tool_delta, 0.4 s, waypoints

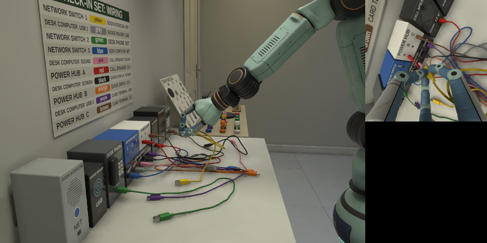R -2 246 944, -72 64 28, 62 77 -17, 5, tips 0 -4 144, 14 5 146, -11 4 146. Base. Camera 381, 0 22 98, 100 1 0

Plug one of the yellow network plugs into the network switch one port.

R334514493509483494495t500508496i483492491m517492490 B500500500
